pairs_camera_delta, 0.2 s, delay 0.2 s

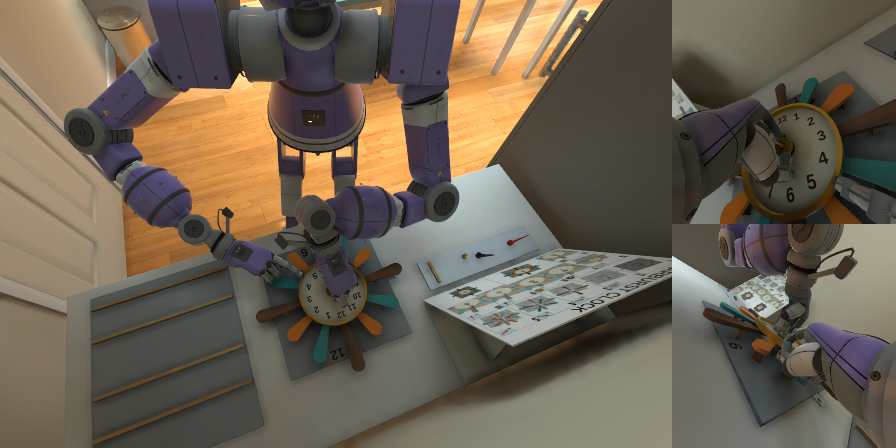R -141 128 800, 45 60 66, 79 7 -61, 0, tips 33 78 95, 28 110 121, 5 40 64, -10 37 58. L -6 160 765, -3 48 88, -53 -75 39, 11, tips 17 -28 106, 18 -65 108, 6 -43 71, -10 -40 63. Base. Camera 785, 3 -48 -88

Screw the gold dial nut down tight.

R: position x=+3 y=+4 z=+4 rotation rx=+0.5 ry=-1.2 rz=+1.0 thumb thumb_x=+0 thumb_y=+0 thumb_z=+0 index index_x=+0 index_y=+4 index_z=-1 middle middle_x=+0 middle_y=+0 middle_z=+0 ring ring_x=+0 ring_y=+0 ring_z=+0 | L: position x=+1 y=+2 z=+0 rotation rx=-0.9 ry=+14.8 rz=+27.3 grip=-11 thumb thumb_x=+1 thumb_y=-11 thumb_z=-4 index index_x=+2 index_y=+13 index_z=-6 middle middle_x=+0 middle_y=+0 middle_z=-5 ring ring_x=+0 ring_y=+0 ring_z=-5 | base forward=+0 left=+0 turn_left=+0.0
